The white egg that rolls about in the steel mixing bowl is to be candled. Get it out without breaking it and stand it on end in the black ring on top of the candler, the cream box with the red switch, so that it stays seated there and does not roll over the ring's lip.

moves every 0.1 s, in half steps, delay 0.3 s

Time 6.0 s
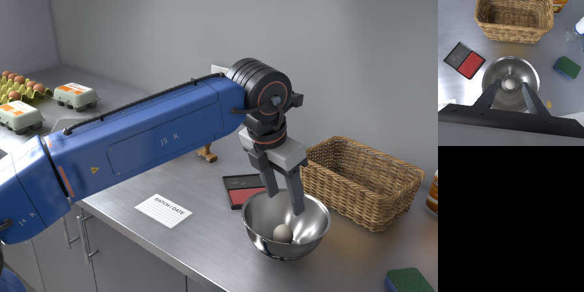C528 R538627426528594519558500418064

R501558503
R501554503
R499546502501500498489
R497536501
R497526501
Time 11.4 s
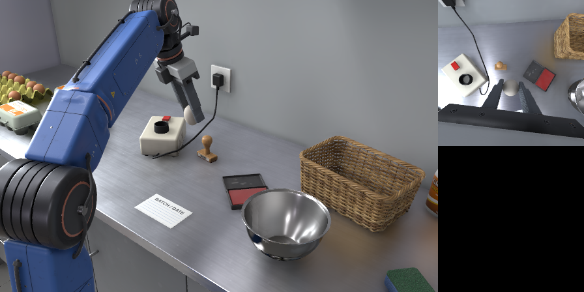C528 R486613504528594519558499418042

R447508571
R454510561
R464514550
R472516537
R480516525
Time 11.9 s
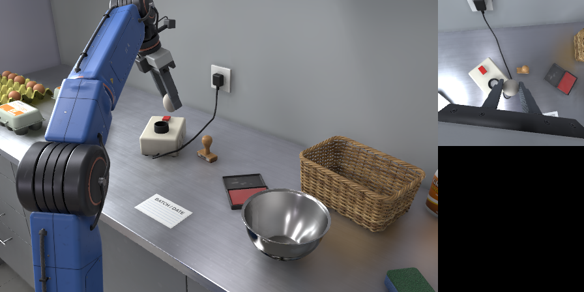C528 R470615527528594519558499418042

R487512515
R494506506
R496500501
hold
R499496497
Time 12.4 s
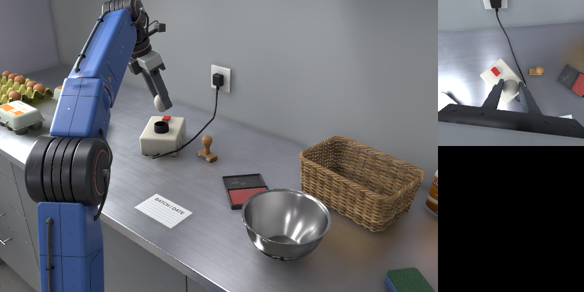C528 R463620537528594519558499418042

hold
hold
hold
R501496496
R502496494
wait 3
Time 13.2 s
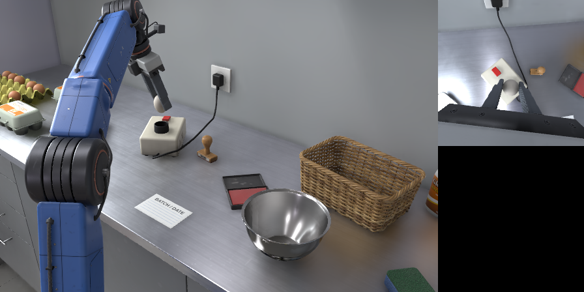C528 R463621537528594519558500418042

R496504499
R496516501
R496528501
R496534499
R497532497
R497524497
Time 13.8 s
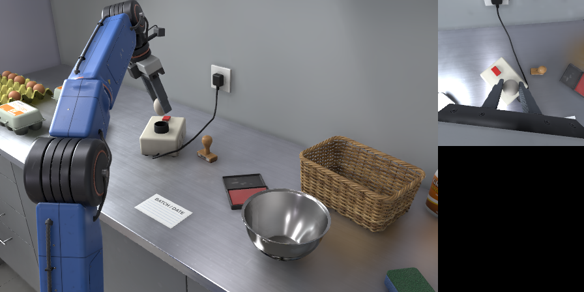C528 R463624538528594519558499418042

R498516499
R498508499
hold
hold
hold
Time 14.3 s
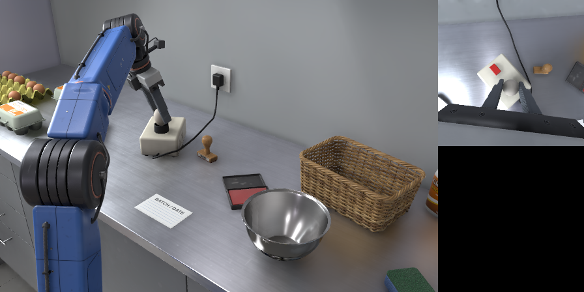C528 R462632538528594519558500418042

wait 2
R499498497
R499500496
R499502496
R499502497
R499500497
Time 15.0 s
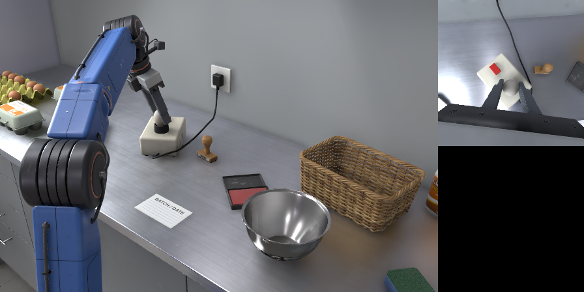C528 R462632538528594519558500418042

R499500497
R499500497
R501500498
hold
R499498497
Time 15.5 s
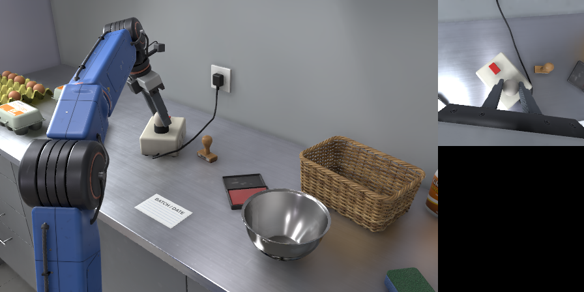C528 R462634537528594519558500418042

R499498497
hold
hold
R501498498500500500522
hold
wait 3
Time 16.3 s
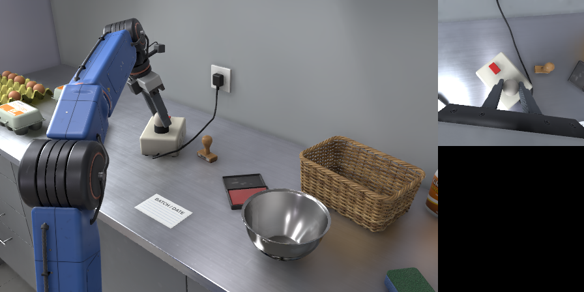C528 R462634537528594519558500418042

hold
R497492497
R495484494
R492472491
R488456490
R486440490
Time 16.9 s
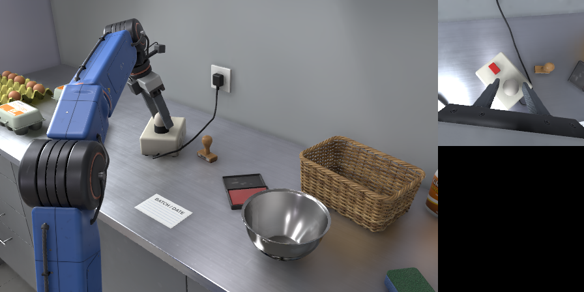C528 R462634537528594519558500418064

R486430490
R488430490
R492440493
R495456496
R497470497
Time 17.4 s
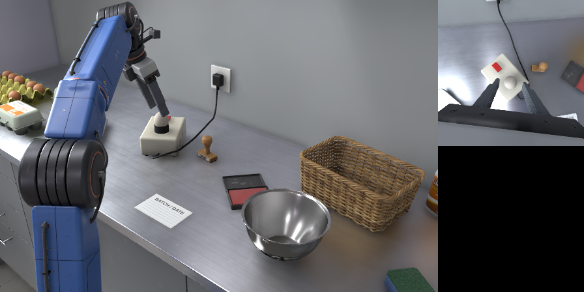C528 R459622535528594519558500419064

R497482495
R499490497
hold
hold
hold
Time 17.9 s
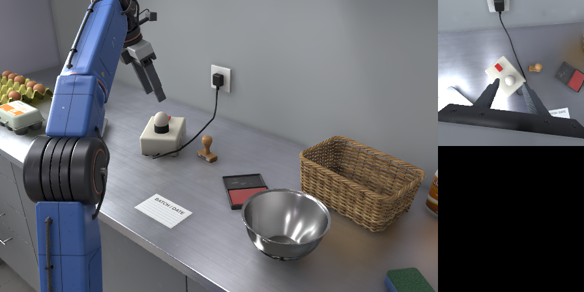C528 R458612534528594519558500418064

hold
hold
hold
hold
hold
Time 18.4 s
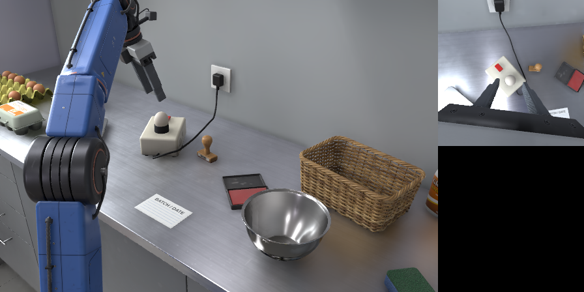C528 R458611535528594519558500418064

hold
hold
hold
hold
hold
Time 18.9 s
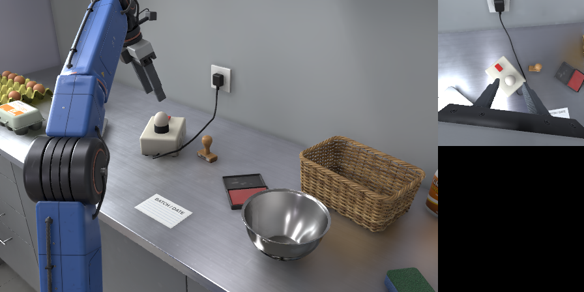C528 R458611534528594519558500418064

done
